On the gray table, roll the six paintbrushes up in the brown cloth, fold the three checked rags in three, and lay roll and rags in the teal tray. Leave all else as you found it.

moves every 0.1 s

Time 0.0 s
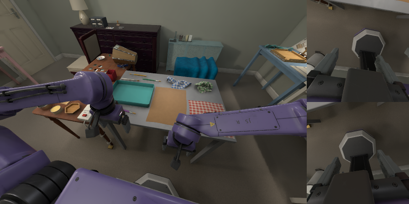C549 R527621286500600500597500477094e603536269 L463596300500600500597500477094e382552282

hold
L499501502500501500500
L499502505500504500495
L497503509500507500500
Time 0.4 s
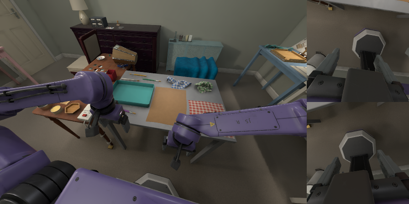C549 R527621286500600500597500477094e603536269 L463596301500600500597500475089e382552283

L496504513500511500496
L495506518500514500500
L494508522500517500495
L494509525500519500500
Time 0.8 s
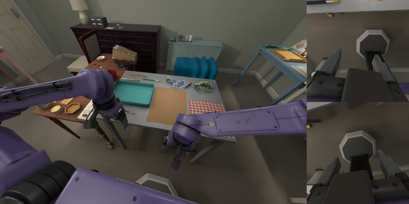C549 R527621286500600500597500477094e603536269 L461598308500600500591499458080e382554283

L493510526500521500496
L493509526501521500500
L493509526501521500495
L493509526501521500500
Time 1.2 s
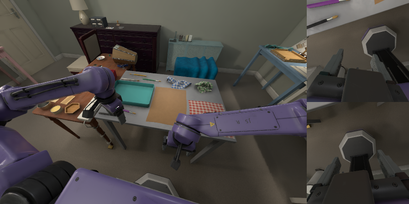C549 R527621286500600500597500477094e603536269 L459601316501600500579499439071e382556284

L493509526500521500495
L492509526500521500500
L493509526501521500496
L493510526501521500500
